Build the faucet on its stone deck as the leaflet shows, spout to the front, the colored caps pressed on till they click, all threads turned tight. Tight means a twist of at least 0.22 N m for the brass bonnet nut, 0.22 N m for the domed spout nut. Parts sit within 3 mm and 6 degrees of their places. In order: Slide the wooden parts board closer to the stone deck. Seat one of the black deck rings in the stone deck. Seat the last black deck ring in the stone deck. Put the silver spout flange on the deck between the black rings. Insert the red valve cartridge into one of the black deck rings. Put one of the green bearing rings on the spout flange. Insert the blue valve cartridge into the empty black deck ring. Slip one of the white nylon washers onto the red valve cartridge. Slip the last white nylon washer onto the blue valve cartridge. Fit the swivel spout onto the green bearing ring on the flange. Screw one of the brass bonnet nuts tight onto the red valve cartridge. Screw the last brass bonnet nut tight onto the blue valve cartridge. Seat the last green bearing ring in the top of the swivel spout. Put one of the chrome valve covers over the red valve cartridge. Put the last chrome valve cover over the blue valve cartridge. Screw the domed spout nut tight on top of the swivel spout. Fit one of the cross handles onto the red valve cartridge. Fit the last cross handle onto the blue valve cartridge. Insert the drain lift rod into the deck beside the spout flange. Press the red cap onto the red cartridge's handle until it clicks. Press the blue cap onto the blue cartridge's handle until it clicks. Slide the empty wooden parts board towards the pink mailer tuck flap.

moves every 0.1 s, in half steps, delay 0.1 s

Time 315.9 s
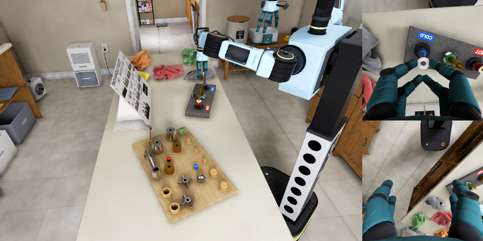C537 R608599585500600500430500429112t519434631i519566631m481566631r481434631e684551589 L520656570500600499503499400019t519519631i519484631m481495631r481506631e529589495

L500504497
hold
hold
hold
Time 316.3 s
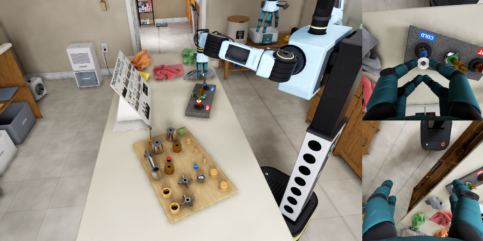C537 R608599585500600500430500429112t519434631i519566631m481566631r481434631e684551589 L520658571500600499503499400019t519519631i519484631m481495631r481506631e529590496

hold
hold
L499500496t500496499i500509497
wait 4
L502504496
L502512496
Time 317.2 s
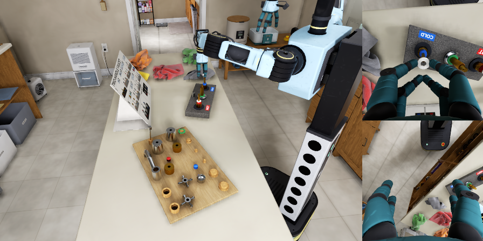C537 R608599585500600500430500429112t519434631i519566631m481566631r481434631e684551589 L519658570500600499503499400019t519519631i519484631m481495631r481506631e528590495

L502518496
L502520499
L502514499
hold
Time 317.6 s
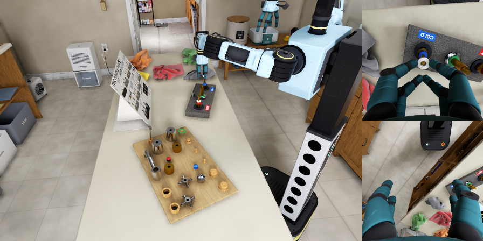C537 R608599585500600500430500429112t519434631i519566631m481566631r481434631e684551589 L519660570500600499503499400019t519519631i519484631m481495631r481506631e528591495

L500502497
hold
hold
L500514497
L500528497
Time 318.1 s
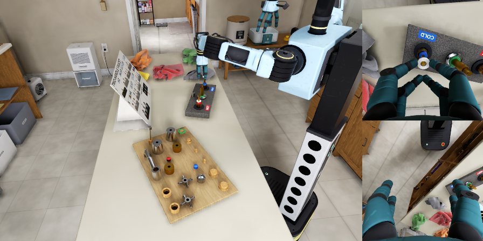C537 R608599585500600500430500429112t519434631i519566631m481566631r481434631e684551589 L519662570500600499503499400019t519519631i519484631m481495631r481506631e528592496

L500540497
L502544496
L503540497
L503532497t500497499i500506497m500507497r500493497
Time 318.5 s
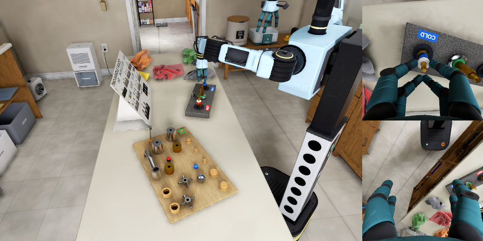C537 R608599585500600500430500429112t519434631i519566631m481566631r481434631e684551589 L519668570500600499503499400019t519519631i519484631m481495631r481506631e529594496

L502522499t500499500i500502499m500502499r500498499
L500510497t500501500i500499500m500499500r500501500
Lt500503500i500497500m500497500r500503500
Lt500505500i500495500m500495500r500505500
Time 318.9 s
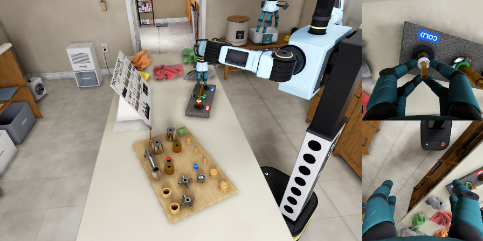C537 R608599585500600500430500429112t519434631i519566631m481566631r481434631e684551589 L519671570500600499503499400021t519520631i519483631m481493632r481508631e529597497

Lt500510500i500490500m500483500r500516500
Lt500505500i500494500
Lt500499500i500497500m500488499
L500496497
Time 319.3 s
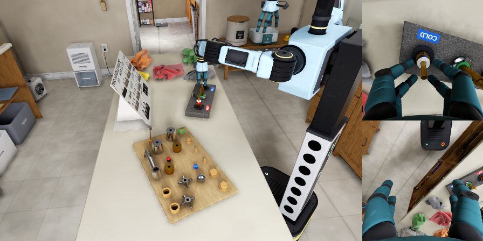C537 R608599585500600500430500429112t519434631i519566631m481566631r481434631e684551589 L519671570500600499503499400037t519528631i519475631m481479632r481521632e529597497

L500484497
L500466497m500499500
L502440499
L502420499e500458494
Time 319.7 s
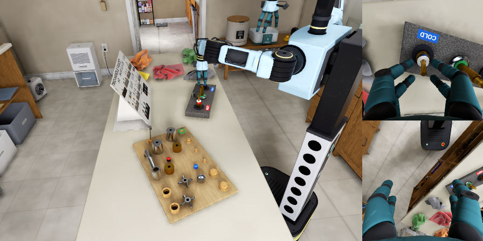C537 R608599585500600500430500429112t519434631i519566631m481566631r481434631e684551589 L519668570500600499503499400033t519524631i519475631m481476631r481524631e529596496

L503416497
L502426496
L500450497
hold
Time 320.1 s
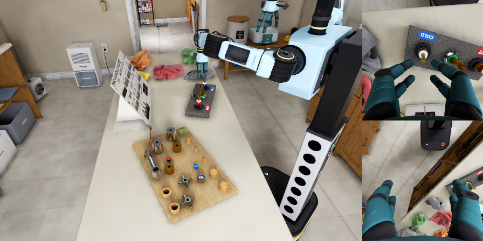C537 R608599585500600500430500429112t519434631i519566631m481566631r481434631e684551589 L520656570500600500503500400033t519524631i519475631m481476631r481524631e528590495

L500490497
hold
hold
L494498471t500502500i500499500m500498500r500502500
L485498442502496499500
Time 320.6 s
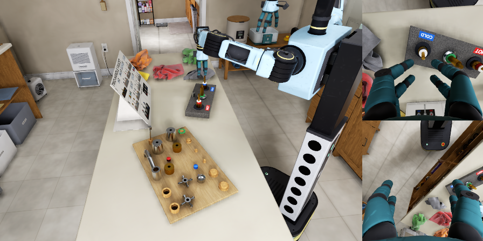C537 R608599585500600500430500429112t519434631i519566631m481566631r481434631e684551589 L519654570500600499503499400033t519524631i519475631m481476631r481524631e528588495

L474500404502494499500
L467500376502492499500i500499500e449484383
L463500359500492500500e455482368
L462500352500490500500
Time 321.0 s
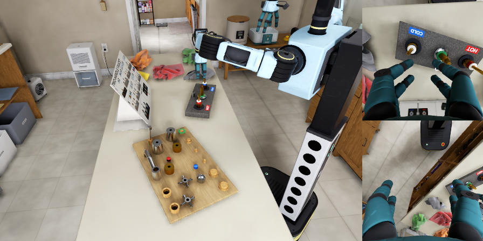C537 R608599585500600500430500429112t519434631i519566631m481566631r481434631e684552589 L516654559500600500505500400035t519526631i519475631m481474631r481526632e522587483

L462500349499490498500
L462500349499490498500
L461500348497490500500
L461500348497490500500e508512360
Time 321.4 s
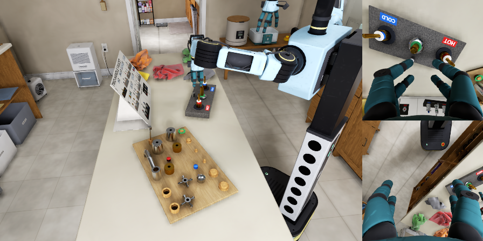C537 R608599584500600500430500429112t519434631i519566631m481566631r481434631e684551589 L510654536500600501510501401036t519526631i519474631m481474631r481526632e517585460

L461500348497490500500e519516364
L462500349499490498500
L462500349499490498500
L462500349497490500500
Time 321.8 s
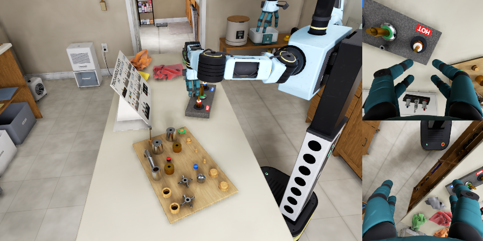C537 R608599584500600500430500429112t519434631i519566631m481566631r481434631e684552589 L503654512500600501516501401036t519526631i519474631m481474631r481526632e519588437

L461500350497490500500
L461500350497490500500
L459500349497490500500
L461500348497490500500
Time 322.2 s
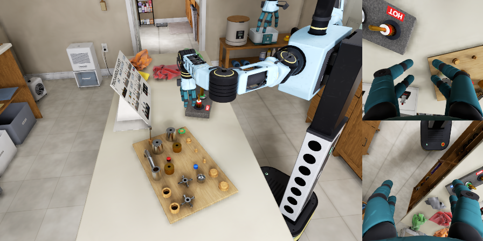C537 R608599584500600500430500429112t519434631i519566631m481566631r481434631e684552589 L497654489500600501521501402036t519526631i519474631m481474631r481526632e528595418

L461500348497490500500
L461500348497490500500
L462500349497490500500e564540449
L461500348497490500500
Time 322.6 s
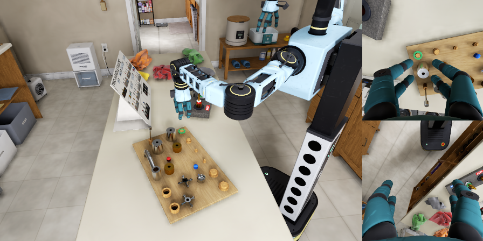C537 R608599584500600500430500429112t519434631i519566631m481566631r481434631e684552589 L491655466500600501526501403036t519526631i519474631m481474631r481526632e539602406

L462500349498490501500
L462500349498490501500
L462502349498490501500e536520480
L462506349497490500500
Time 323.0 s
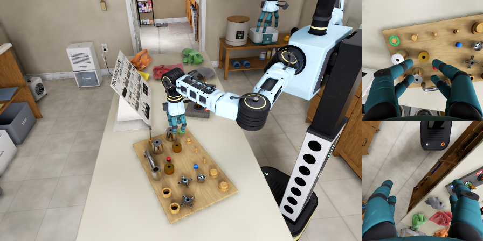C537 R608599584500600500430500429112t519434631i519566631m481566631r481434631e684551589 L484655442500600501531501405036t519526631i519474631m481474631r481526632e548607399

L464528361497490500500
L470552377
L478578409
L487588441497496503500
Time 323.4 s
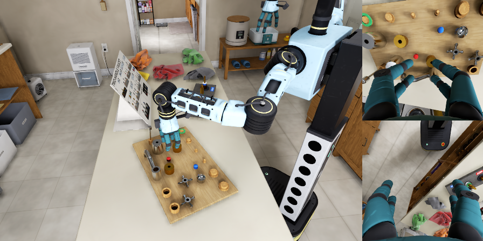C537 R608599584500600500430500429112t519434631i519566631m481566631r481434631e684551589 L478658420501600501536501407036t519526631i519474631m481474631r481526632e551609398

L494574468e501510502
L500550487
L502526496
L503512497
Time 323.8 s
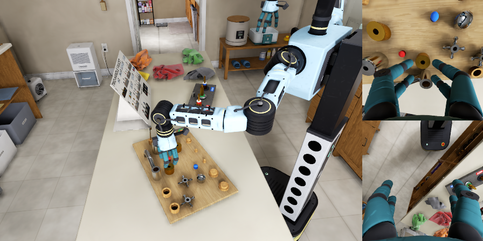C537 R608599584500600500430500429112t519434631i519566631m481566631r481434631e684551589 L477671413500600500537500407036t519526631i519474631m481474631r481526632e551610398

hold
hold
hold
hold
hold
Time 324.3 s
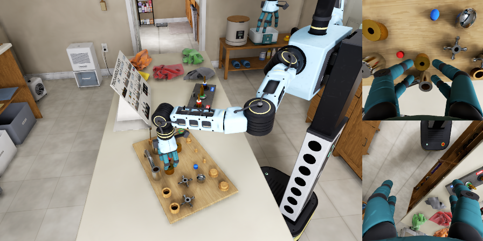C537 R608599584500600500430500429112t519434631i519566631m481566631r481434631e684551589 L477672413500600500537500407036t519526631i519474631m481474631r481526632e552610398

hold
L503498503
hold
hold
L504498502
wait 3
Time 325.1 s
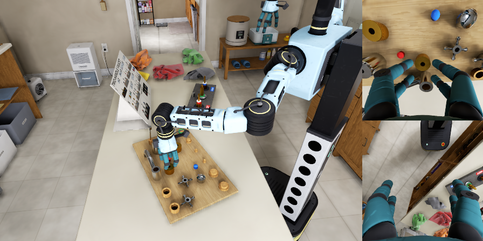C537 R608599584500600500430500429112t519434631i519566631m481566631r481434631e684551589 L477672413500600500537500407036t519526631i519474631m481474631r481526632e552610398

L503522500
L504544502
L504556502
L504552499
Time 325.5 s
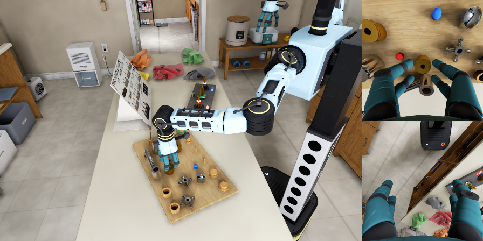C537 R608599584500600500430500429112t519434631i519566631m481566631r481434631e684551589 L477675413500600500537500407036t519526631i519474631m481474631r481526632e551610398

L504534499
hold
hold
Lt500495500i500505500m500505500r500494500
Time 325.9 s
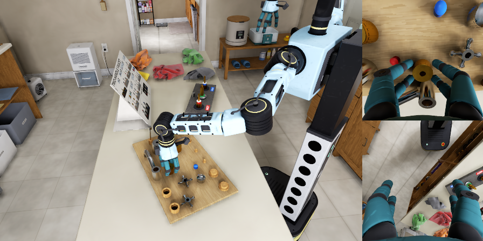C537 R608599584500600500430500429112t519434631i519566631m481566631r481434631e684551589 L477682413500600500537500407036t519526631i519474631m481474631r481526632e550610398

hold
Lt500495500i500505500m500505500r500494500
Lt500495500i500505500m500505500r500494500
Lt500495500i500505500m500505500r500494500
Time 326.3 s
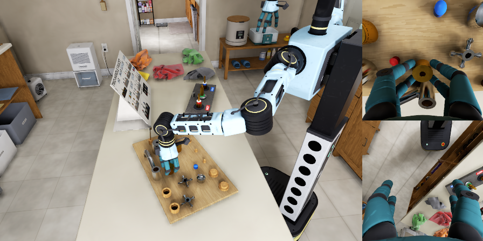C537 R608599584500600500430500429112t519434631i519566631m481566631r481434631e684551589 L477682413500600500537500407026t519521631i519479631m481479631r481520632e550610398

Lt500495500i500505500m500505500r500499499
Lt500498499i500503499m500504499r500495498
Lt500494497i500511496m500511496r500487495
Lt500492496i500514495m500514494r500483494
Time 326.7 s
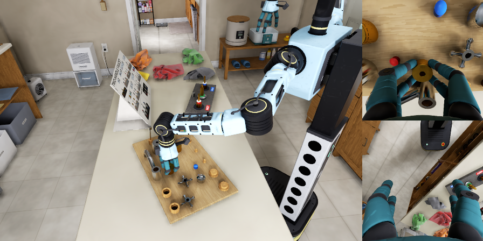C537 R608599584500600500430500429112t519434631i519566631m481566631r481434631e684551589 L477682413500600500537500407020t519518631i519481631m481481632r481519631e550610398

Lt500492497i500513495r500485495
L503498500r500487495
hold
hold
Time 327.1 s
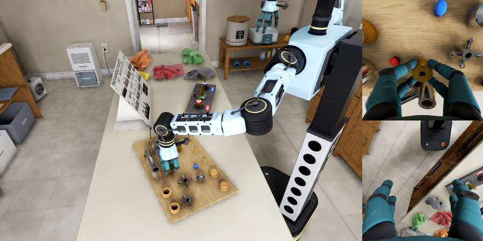C537 R608599584500600500430500429112t519434631i519566631m481566631r481434631e684551589 L477682413500600500537500407018t519516630i519483631m481483631r481516631e550610398

L510484502
L514474504
L521480506
L522494508
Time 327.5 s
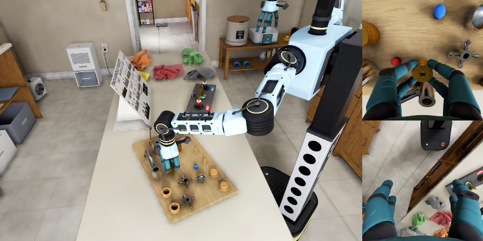C537 R608599584500600500430500429112t519434631i519566631m481566631r481434631e684551589 L478680413500600500537500407018t519516630i519483630m481483630r481516631e551610398

L519508507i500513495m500513495r500486495
L511514504t499494498i500511496m500511496r500489496
L507512502t500498499i500504499m500504499r500496499
Lt500501500i500499500m500499500r500501500
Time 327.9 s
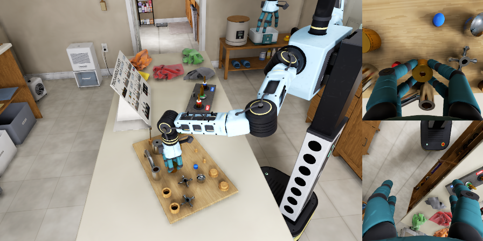C537 R608599584500600500430500429112t519434631i519566631m481566631r481434631e684551589 L480681414500600500537500407018t519516630i519483630m481483630r481516631e553610397

Lt500503500i500497500m500497500r500503500
Lt500505500i500495500m500495500r500505500
Lt500508501i500492500m500492500r500509500
Lr500508500
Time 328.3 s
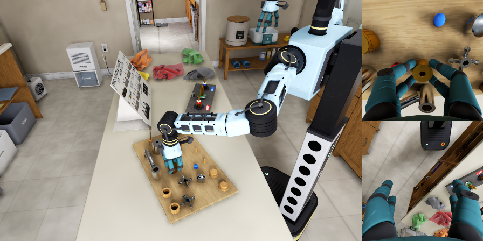C537 R608599584500600500430500429112t519434631i519566631m481566631r481434631e684551589 L480682415500600500537500407026t519521630i519479631m481479631r481520631e553610397

Li500496500m500496500r500505500
L502496499t499501500r500501500
L503482500
L503464500e506504498
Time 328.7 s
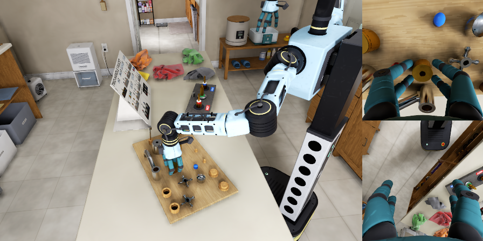C537 R608599584500600500430500429112t519434631i519566631m481566631r481434631e684551589 L480682414500600500537500407036t519526631i519474631m481474631r481526631e553610397

L503450500e506504498
L502444499
L503456500
L503474500
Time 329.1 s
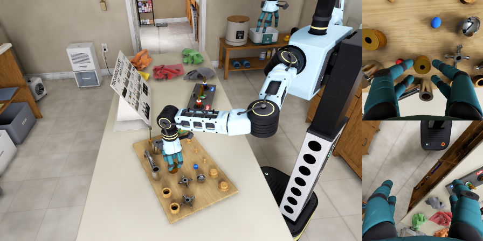C537 R608599584500600500430500429112t519434631i519566631m481566631r481434631e684551589 L480675414500600500537500407036t518526631i519474631m481474631r481526631e554611396

hold
hold
hold
L490490498500468500500t500503500i500498500m500498500r500503500
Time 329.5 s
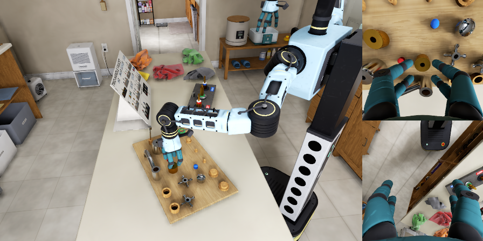C537 R608599584500600500430500429112t519434631i519566631m481566631r481434631e684551589 L480673414500600500537500407036t518526631i519474631m481474631r481526631e555611396

L479484494499436498500
L468476490497410500500i500498500m500498500r500502500
L463474490497398500500e466492518
L463474490496392501500e464492520
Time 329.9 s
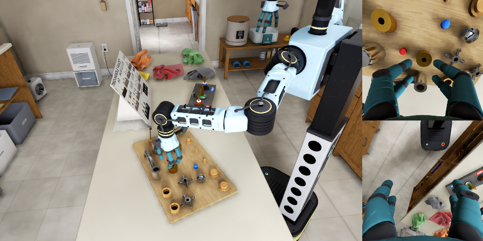C537 R608599584500600500430500429112t519434631i519566631m481566631r481434631e684551589 L477671413501600499565499424040t518528631i519472631m481472631r481528631e552609397

L463474490496390501500e466490521
L463472490496390501500e464484522
L463472490497390503500e464480522
L461476491495390504500e464482525
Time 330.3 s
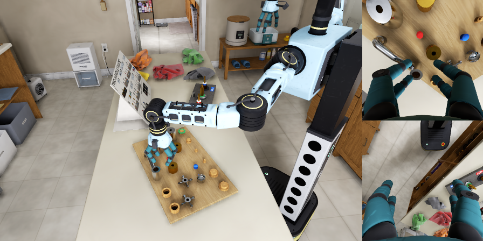C537 R608599584500600500430500429112t519434631i519566631m481566631r481434631e684551589 L471667412502600498597498474041t518528631i519472631m481472631r481528631e546608401

L463484490495392504500
L468504490494406502500
L475522492497424503500
L485530494497452503500
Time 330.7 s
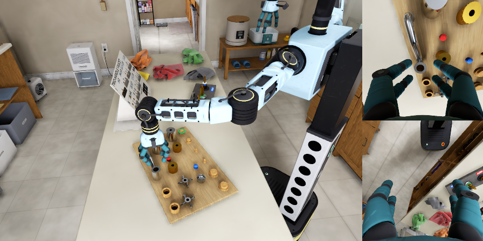C537 R608599584500600500430500429112t519434631i519566631m481566631r481434631e684551589 L464666410502600497595499530041t518529631i519472631m481472631r481528631e540604405

L493526498
L499518498
hold
hold
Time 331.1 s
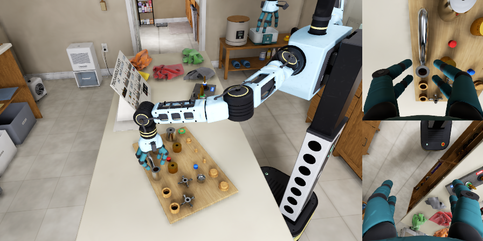C537 R608599584500600500430500429112t519434631i519566631m481566631r481434631e684551589 L463670410502600496590500544041t518529631i519472631m481472631r481528631e537603407

L503500500
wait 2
L504512499
L504528499
L504540499500502500500
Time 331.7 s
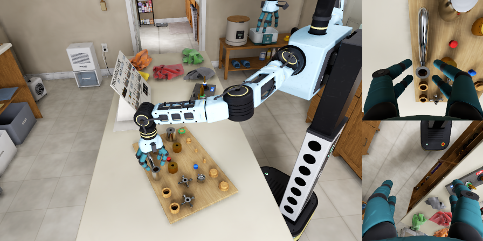C537 R608599584500600500430500429112t519434631i519566631m481566631r481434631e684551589 L463671410502600496590500544041t518529631i519472631m481472631r481528631e537603407

L503546500
L503540500
L503532500t500495500i500505500m500505500r500495500
L504520499
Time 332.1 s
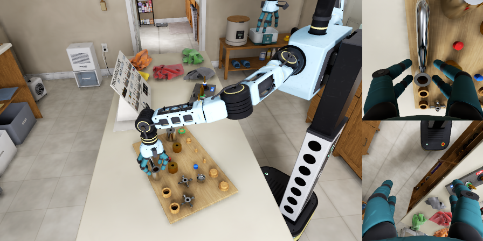C537 R608599584500600500430500429112t519434631i519566631m481566631r481434631e684551589 L463678410502600496590500543041t518529631i519472631m481472631r481528631e536602409

Lt500495500r500495500
Lt500495500i500504500m500501500r500498500
Lt500495500i500504500m500499500r500500499
L503498500t500495500i500504500r500501500
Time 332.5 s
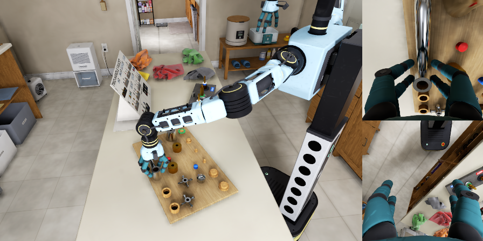C537 R608599584500600500430500429112t519434631i519566631m481566631r481434631e684551589 L463680410502600496590500543031t518523631i519476631m481475631r481525631e535602409

Lt500495500i500504500r500501500
Lt500495500i500504500
Lt500495500i500504500
Lt501500500i500504500
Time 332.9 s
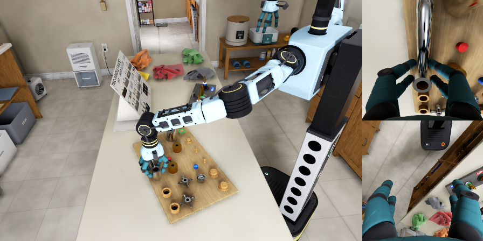C537 R608599584500600500430500429112t519434631i519566631m481566631r481434631e684551589 L463680410502600496590500543019t518517631i519481631m481474631r481526631e535602409

Lt500499500i500501500m500501500r500499500
Lt500492497i500511496m500512497r500488497
Lt500484493i500520491m500523492r500477492
Lt500481491i500527486m500529488r500471488
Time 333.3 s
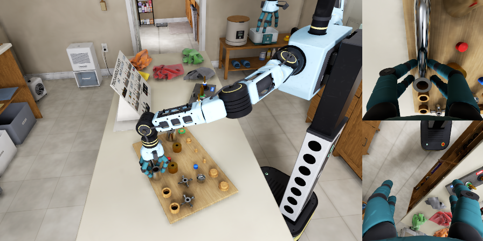C537 R608599584500600500430500429112t519434631i519566631m481566631r481434631e684551589 L463680410502600496590500543016t519515631i519483631m481475631r481524631e535602409

L503494500i500527486
L503478500e500494497
L503460500e507492489
L503444500
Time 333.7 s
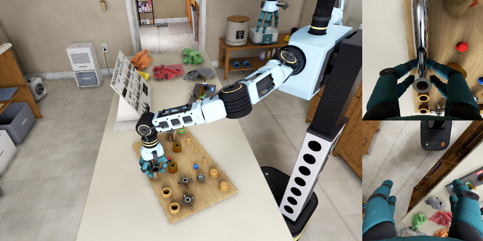C537 R608599584500600500430500429112t519434631i519566631m481566631r481434631e684551589 L463680409502600496590500543013t519513630i519484630m481477630r481523631e535602409

L504434502
L506428508500502500500
L511426519500508500500
L524436550502522499500
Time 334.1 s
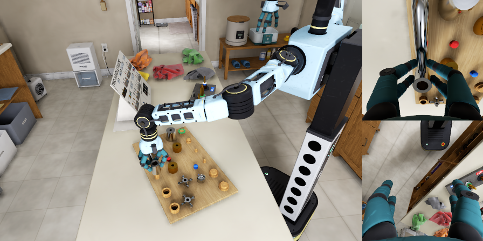C537 R608599584500600500430500429112t519434631i519566631m481566631r481434631e684551589 L463672410502600496590500543013t519513630i519484630m481477630r481523631e537601407

L540448582502538499500
L554462611502550499500
L563470628503558497500
L566476638503562497500
